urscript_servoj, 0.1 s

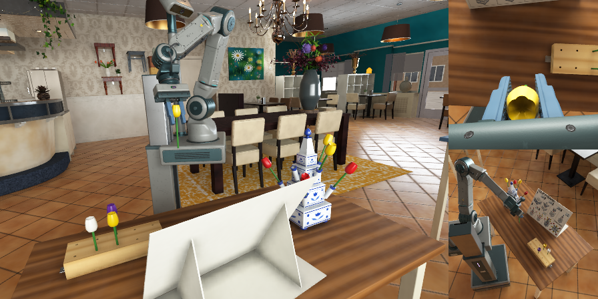R joints 18 21 -98 129 -128 -53 -90, 20 -393 385, 19 -32 -93, -84 -55 2, 28. Torso joints 587. Base. Camera 184 -1215 487, -2 97 -24, 100 1 -4
servoj([0.3224, 0.3720, -1.7160, 2.2465, -2.2404, -0.9310, -1.5794])
rq_move(191)
set_torso([0.587])
set_base([0.000, 0.000, 0.0000])

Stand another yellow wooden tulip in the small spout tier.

servoj([0.0503, 0.3994, -1.8730, 2.2848, -2.2375, -0.9720, -1.6309])
rq_move(209)
set_base([0.000, 0.000, 0.0002])
